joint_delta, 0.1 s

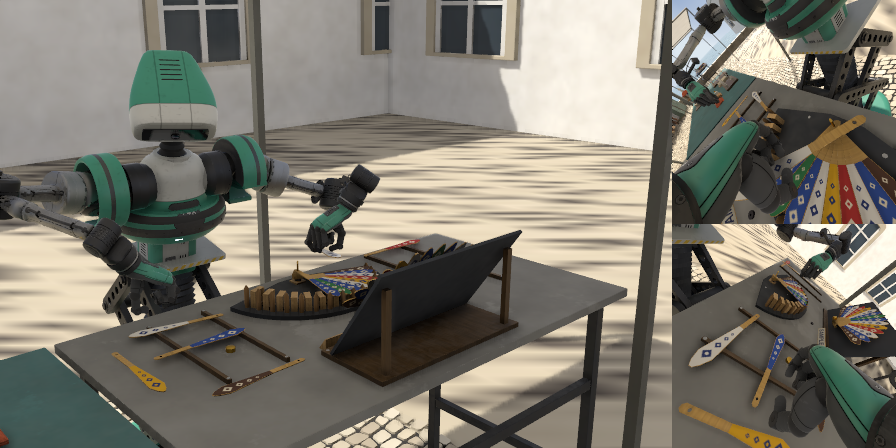R joints -46 113 50 98 138 -67 -75, 469 -261 118, -1 1 -100, 0 100 1, 17, tips 17 24 107, 17 70 108, 6 43 74, -10 40 66, -21 39 60. L joints 45 62 -21 110 110 -103 -68, 394 253 120, 0 0 -100, 34 94 0, 9, tips 18 -29 107, 18 -62 108, 6 -44 68, -10 -41 61, -22 -40 55. Torso joints 205. Base. Camera 1919 -891 757, -76 59 -28, 62 79 -1

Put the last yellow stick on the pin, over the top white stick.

R502501500504498502504501t500500500i500500500m500500500r500500500l500500500 L496503503500502501496497t500498499i501504498m500500500r500500500l500500500 B504463511
